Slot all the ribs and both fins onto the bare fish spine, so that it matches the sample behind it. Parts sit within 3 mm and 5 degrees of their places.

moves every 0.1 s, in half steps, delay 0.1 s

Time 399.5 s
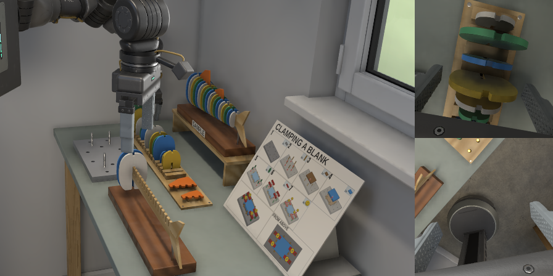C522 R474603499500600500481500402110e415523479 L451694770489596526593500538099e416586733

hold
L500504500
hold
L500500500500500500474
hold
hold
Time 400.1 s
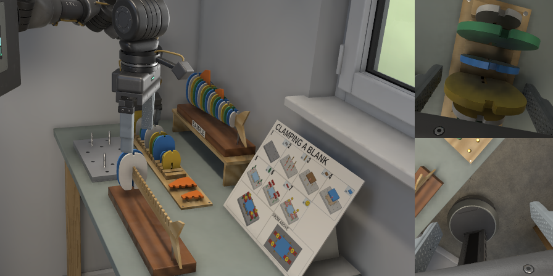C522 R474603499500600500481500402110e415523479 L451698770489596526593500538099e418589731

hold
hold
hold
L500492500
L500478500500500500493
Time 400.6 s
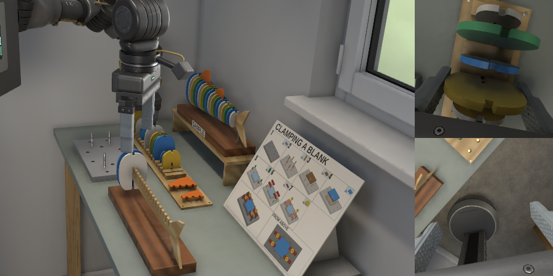C522 R474603499500600500481500402110e415523479 L451698770489596526593500538080e418589731

L500452500500500500504
L501424498
L499404493
L500402482
L500416460
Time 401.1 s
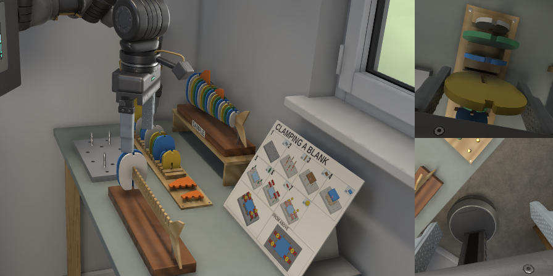C522 R474603499500600500481500402110e415523479 L451683769490596526593500538080e412582735

L504438428
L507460399
L508472384
L506480378
L507482376
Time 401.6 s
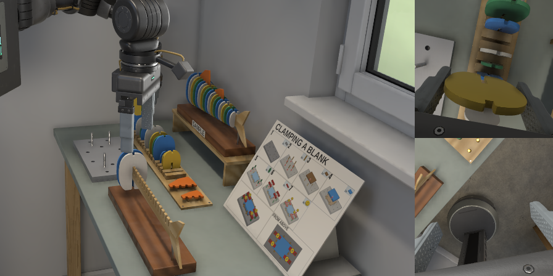C522 R474603499500600500481500402110e415523479 L452671749490596526593500538080e406578738

L508482375e544490483
Re500498500 L508482375e556478476
L506482374e564470469
L507482376e573466460
L505482376e578468453
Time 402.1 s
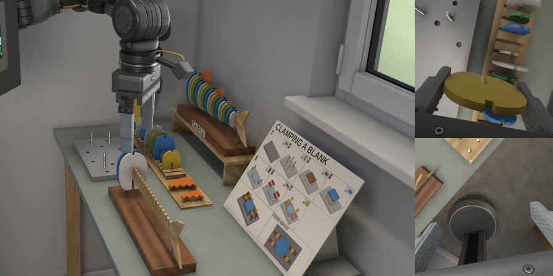C522 R474603499500600500481500402110e415522479 L454666720490596526593500538080e416575733

L505482376e582468446
L505482376e586466433
L507482376e590454419
L505482376e591452409
L505480376500500500500e585460403
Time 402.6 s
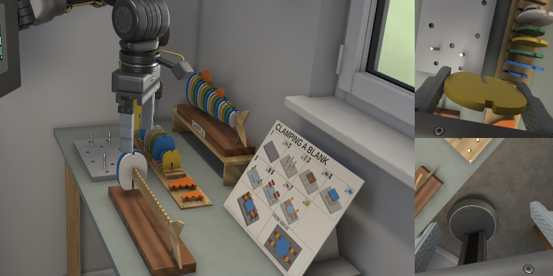C522 R474603499500600500481500402110e415523479 L456662691490596526593500538080e436566719

L506482374e578470402
L505482376e572464388
L505482376e565462385
L505482380e554470384
L507482381e544482395
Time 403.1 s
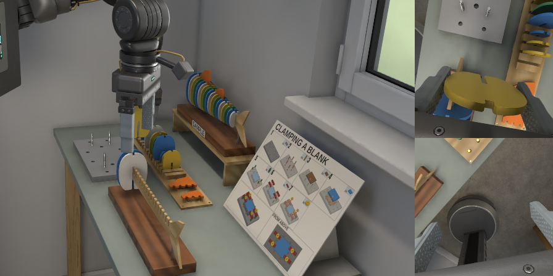C522 R474603498500600500481500402110e415523479 L457657661490596526593499538080e455557694

L507482381e538488394
L505486393e529492403
L503496411e521498415
L503506435
L502514463
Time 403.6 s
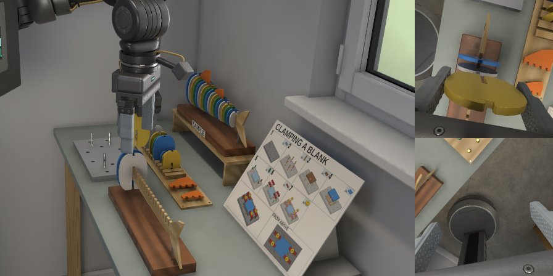C522 R474603498500600500481500402110e415523479 L459655637490596526593500538080e464554669

L501514485
hold
L500502500
hold
hold
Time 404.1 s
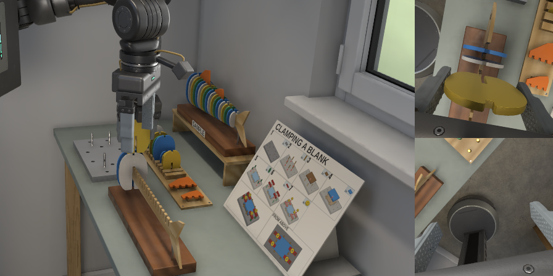C522 R474603499500600500481500402110e415523479 L459657632490596526593500538080e465556664

L500510500
L500526500
L499550502
L501568503
L502576501
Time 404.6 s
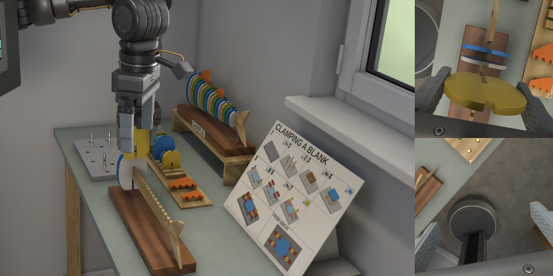C522 R474603498500600500481500402110e415523479 L459663632489596526593500538080e466560663

L500574500
L498568499e505548485
L500562500
L500556500
L500548500
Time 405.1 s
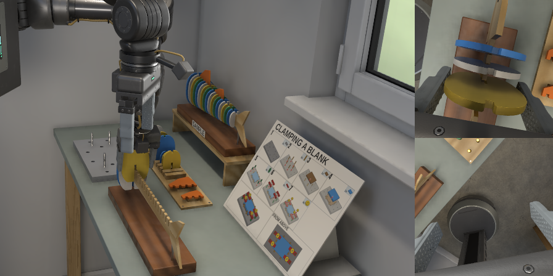C522 R474603498500600500481500402110e415522479 L459680632489596526593500538080e468573660

L500536500
L500526500
hold
hold
L500500500
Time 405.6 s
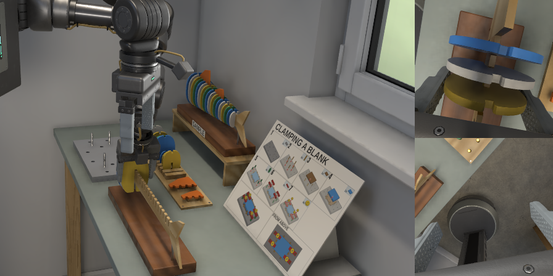C522 R474603498500600500481500402110e415523479 L459687632490596526593500538080e468580659

hold
hold
L500500500500500500517
hold
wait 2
L500492500
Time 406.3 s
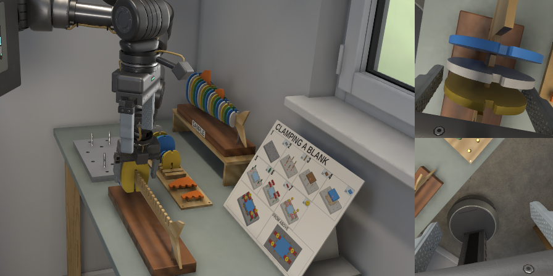C522 R474603498500600500481500402110e415523479 L459687632490596526593500538097e468580659

L500480500
L500454500
L498426499
L497408505e496424522
L497410514e492422530
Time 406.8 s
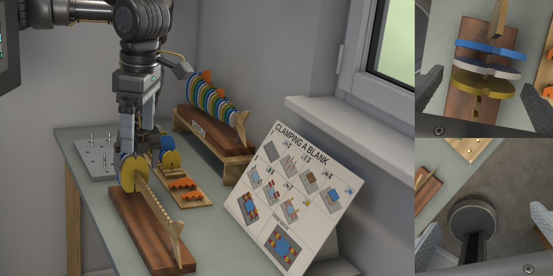C522 R474603498500600500481500402110e415523479 L459679632490596526593500538097e468574661

L496430540498500499500
L495458571
L492486598496500500500
L491504615494500499500
L490510622494500499500
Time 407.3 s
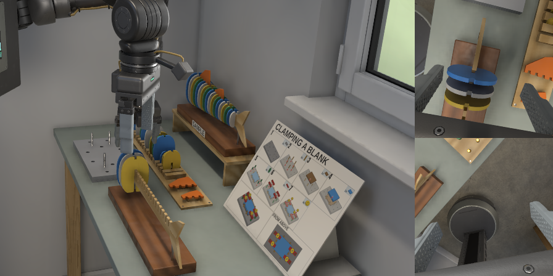C522 R474603498500600500481500402110e415522479 L458665644491597524593500537097e463562676

L490512622495500497500e440506624
L489512619495500497500e430504622
L489512619495500497500e419510621
L489512619495500497500e405530623
L488512621495500497500
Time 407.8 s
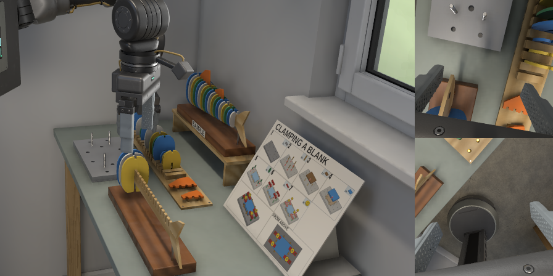C522 R474603498500600500481500402110e415522479 L455668676492598518593500537097e448564706

L489512624495500497500
L491512620495500497500
L489512619495500497500
L490512617495500497500
Re502500501 L489512619495500497500e400536551
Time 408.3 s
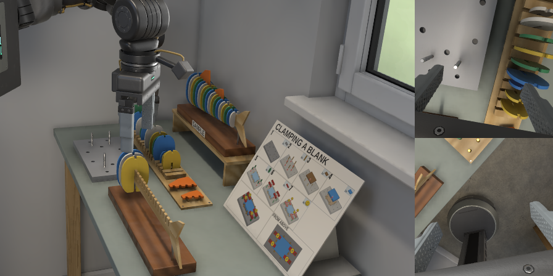C522 R474603499500600500481500402110e415523479 L453671705494599513593501537097e422571730

L491512620495500496500
L489512624495500496500
L491512620495500496500
L490512617496500498500
L492512618496500498500
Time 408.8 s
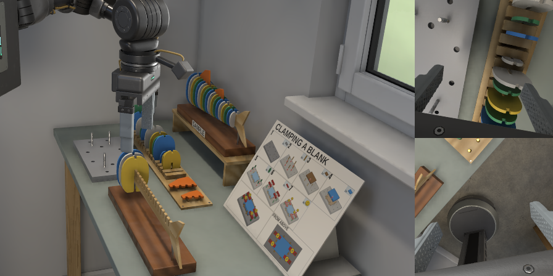C522 R474603499500600500481500402110e415523479 L450674734497600508593500537097e401578739

L492512621495500497500
L492512621495500497500
L491512620495500497500
L491510615495500497500
L493510606
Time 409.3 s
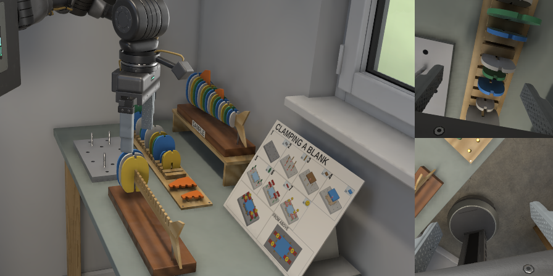C522 R474603499500600500481500402110e415523479 L447677763498600502593501537097e398579740

L495508589497500496500
L497506565
L499504544
L502502523500500500500
hold
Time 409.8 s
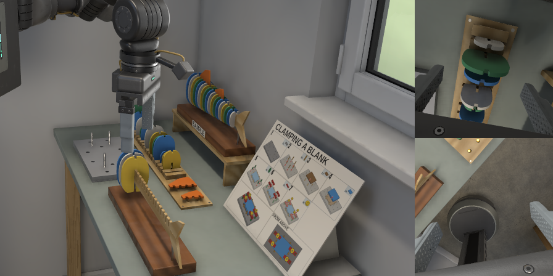C522 R474603499500600500481500402110e415523479 L446679780500600500593500537097e408581737

L501500503
hold
hold
L499512497
L499528497
L500554500e515536487
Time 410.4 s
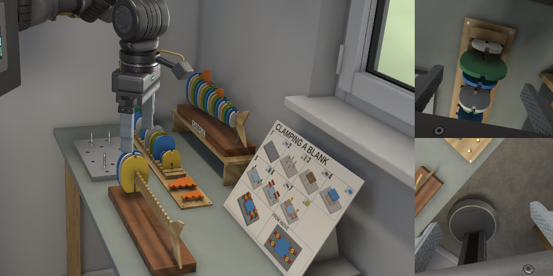C522 R474603498500600500481500402110e415523479 L446679781500600500593500537097e410582736

L502572501500498500500e522552482
L499576502e521562479
L500566500e515550483
L498548499e509540486
L498530499
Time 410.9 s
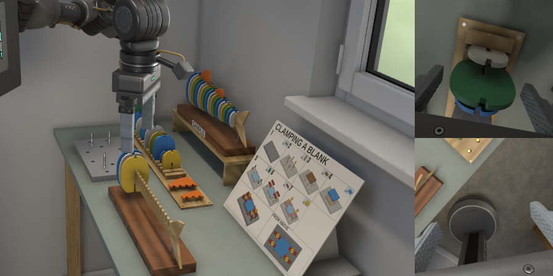C522 R474603498500600500481500402110e415523479 L446693781499600499592501538097e415594732

L500514500
L500504500
hold
L500498500500500500474
hold
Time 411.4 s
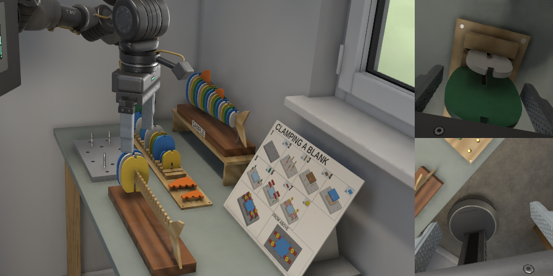C522 R474603498500600500481500402110e415523479 L446699781500600500592501538097e416597731

hold
hold
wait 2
L499498502500500500493
L498486499500500500504
L500466500
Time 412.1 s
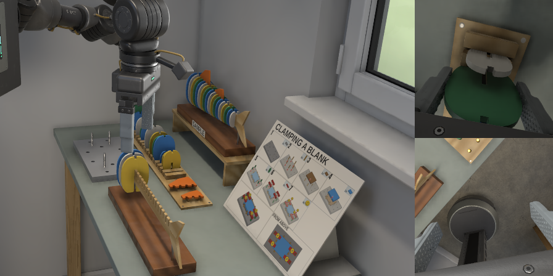C522 R474603499500600500481500402110e415523479 L446699781499600500592501538077e416597731

L500432500
L501408498
L500400487
L501408467
L504432433
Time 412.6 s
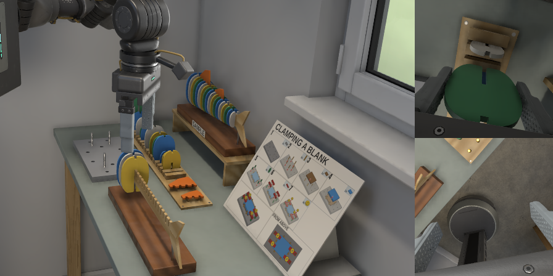C522 R474603499500600500481500402110e415523479 L446683781500600500592500538077e411585735

L506454405
L509470385
L511476376
L513480373
L515482374
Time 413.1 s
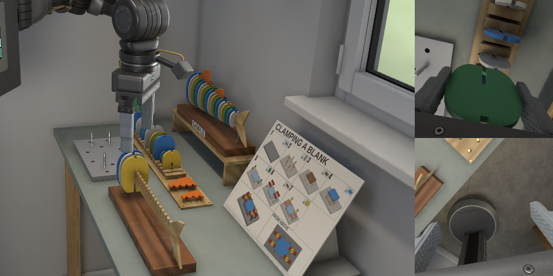C522 R474603499500600500481500402110e415523479 L448672759500600500592500538077e395578741

L513484373
L513484373498500499500
L511486372
L511484372
L511484372
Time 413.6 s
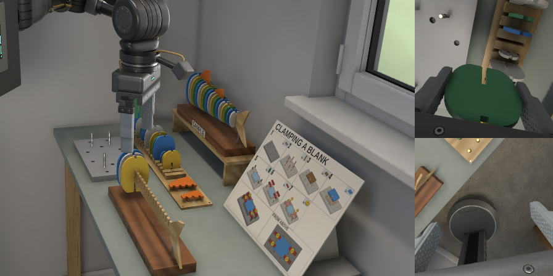C522 R474603499500600500481500402110e415523479 L451668732500600500592500538077e396577741

L512484370
Re500500500 L512484370e576490472
L513484373
L513482373
L510486374
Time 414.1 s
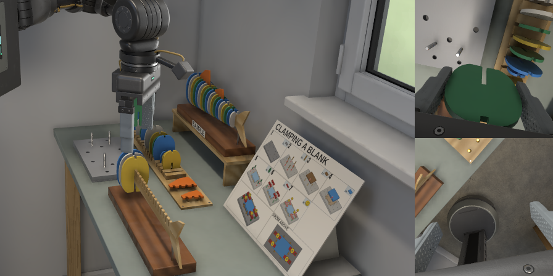C522 R474603499500600500481500402110e415523479 L454664702500600500592500538077e411576736

Re500500500 L511484372e604474437
L510484374e606460425
L512482375500502500500e605454416
L511484376e599470406
L512482375e594476399
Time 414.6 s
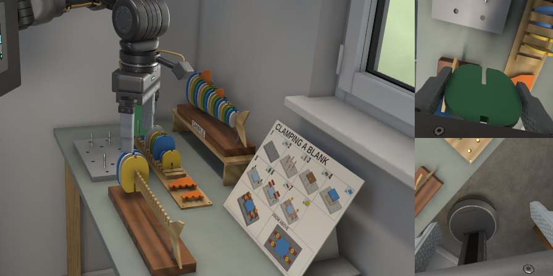C522 R474603499500600500481500402110e415523479 L457660669500600500592500538077e435569720

L511484376e585470394
L510482378e576460384
L509486385e565468385
L508492397e551484400
L507500417
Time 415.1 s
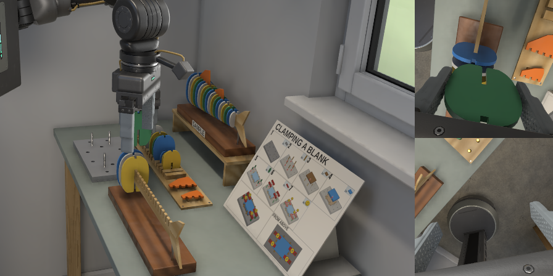C522 R474603499500600500481500402110e415523479 L460656642500600500593500538077e456561694

L504510446
L502516472
hold
L501506498
hold
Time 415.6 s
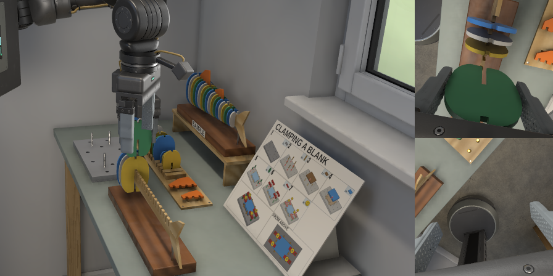C522 R474603498500600500481500402110e415523479 L461658627500600500593500538077e462563681

hold
hold
L499510502
L499524502
L499548502500498500500
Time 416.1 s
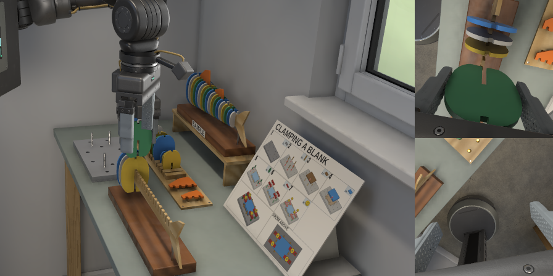C522 R474603498500600500481500402110e415522479 L461658627500600500593500537077e462563681

L501564503
L499574502
L500570500
L500566500e503544493
L500562500e503540490
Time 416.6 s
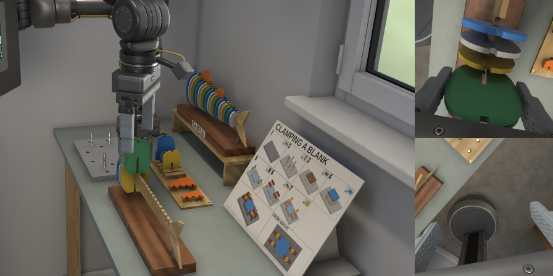C522 R474603498500600500481500402110e415522479 L461673627500600500592500538077e463574680

L500556500
L500548500
L500534500
L500524500
L500512500
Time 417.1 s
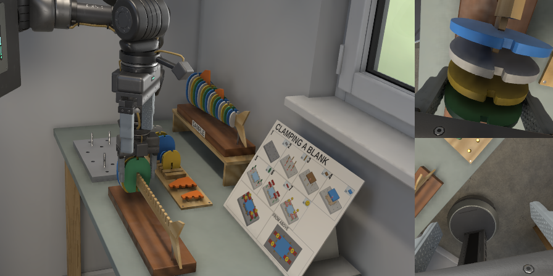C522 R474603498500600500481500402110e415523479 L461686627500600500592500538077e463583678

hold
hold
hold
L499502502500500500517
hold
hold
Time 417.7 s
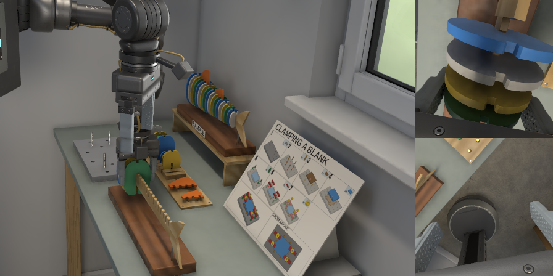C522 R474603498500600500481500402110e415523479 L461687627500600500592500538077e463584678

hold
L500496500
L499486497
L499470497
L500442500
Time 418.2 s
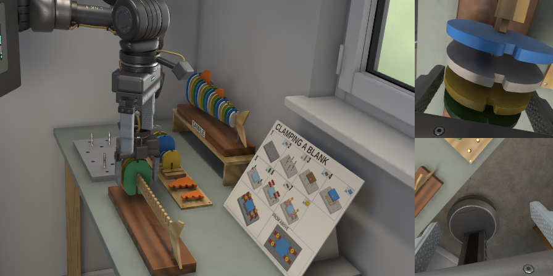C522 R474603498500600500481500402110e415523479 L461687627500600500592500538094e463584678

L501416503e499436511
L500400504e496420513
L501404512502500501500
L505428536504500502500
L511454561505500503500
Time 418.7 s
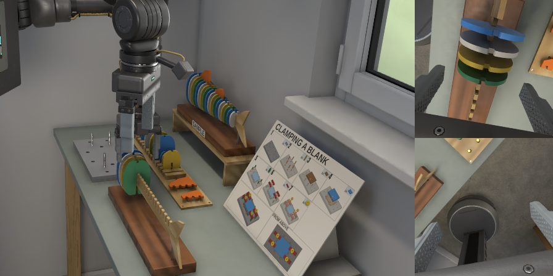C522 R474603498500600500481500402110e415522479 L461668628500600500592500538094e462570681

L514486589509500504500
L519508607511500505500
L521520617511500505500
L520524619511500505500e463510562
L518524618512500503500e464508556
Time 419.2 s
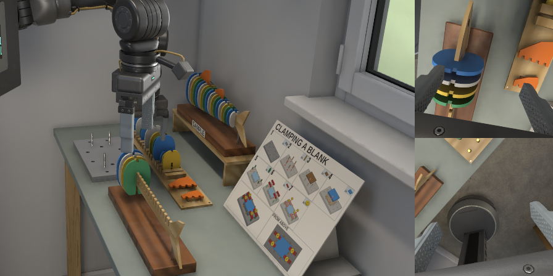C522 R474603498500600500481500402110e415522479 L465664646498600506592500538094e455567696

L519522616512500503500e465504554
L520520619512500503500
L520522619512500503500
L518524618512500503500
L520522614512500503500
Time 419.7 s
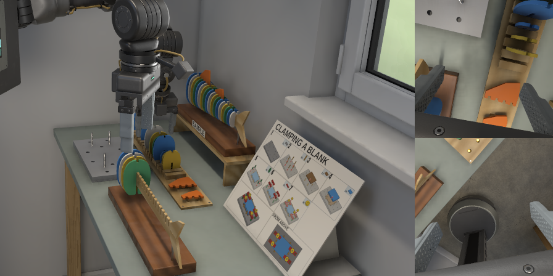C522 R474603498500600500481500402110e415522478 L470670678493599515592500538094e446569709

L518522613512500503500
L518522609512500503500e486506515
L515524592510500503500e490510511
L514526571e491524509
L509524542504500500500e494528508
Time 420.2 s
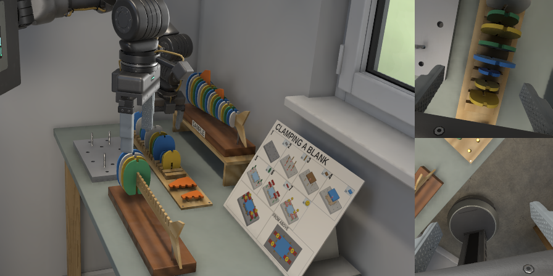C522 R474603499500600500481500402110e415522479 L474675704490597524592500538094e441572715

L506520521
L502512505
hold
hold
hold
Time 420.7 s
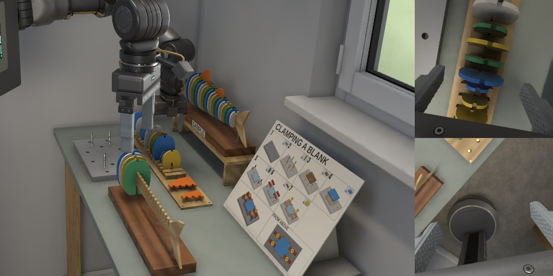C522 R474603499500600500481500402110e415522479 L475680710490596526592500538094e441576716

hold
L500512500
L500528500
L501552498499500502500e511538487
L501568498e509552486
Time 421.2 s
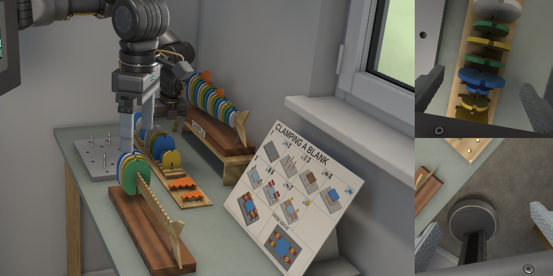C522 R474603498500600500481500402110e415522479 L475683710490596526592500538094e441577715

L501574498e507558486
L500566500e503552488
L500548500
L497530501
L500512500
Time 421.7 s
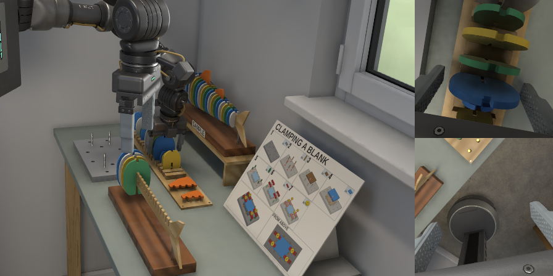C522 R474603499500600500481500402110e415523479 L475698710489596525592501538094e443589712

hold
hold
L498500499500500500474
hold
hold
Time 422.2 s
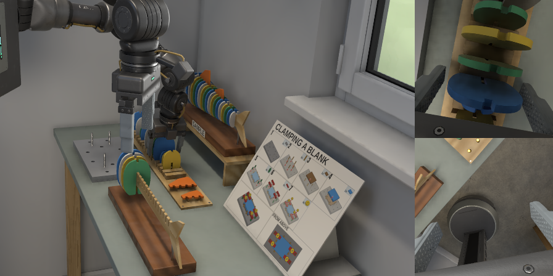C522 R474603498500600500481500402110e415523479 L475699710489596525592500538085e443590711

hold
L500498500
L500486500
L501470498500500500493
L500444491500500500504
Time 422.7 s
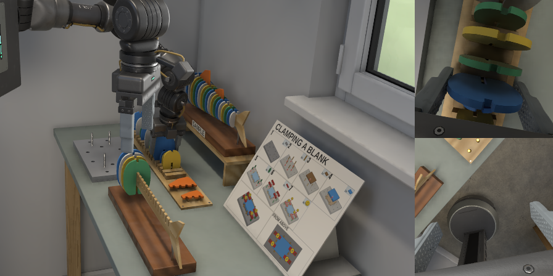C522 R474603498500600500481500402110e415523479 L475698710489596525592501538075e443590712

L497422479
L492412452
L488416428e510454494
L487428407e526452475
L485438397e538446458
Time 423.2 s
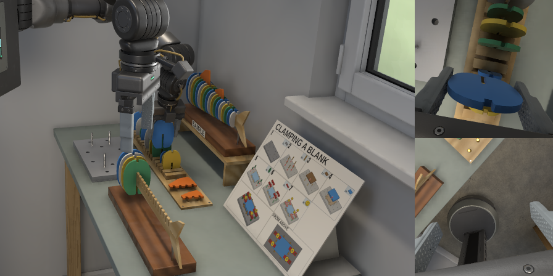C522 R474603499500600500481500402110e415523479 L474680700490596525593500538075e442581714

L483448394e544450446
L484452392e548444434
L482454391e547448431
L483454389e546446418
L483454389e541452420
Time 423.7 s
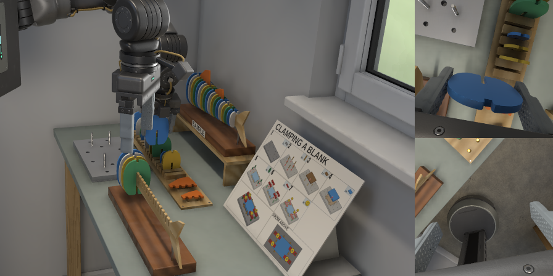C522 R474603498500600500481500402110e415523479 L470667674489596525592500538075e452568701

L483456389e538450407
L483452389500500500500e533448405
L484454390e528452405
L483454389
L484460392e518462404
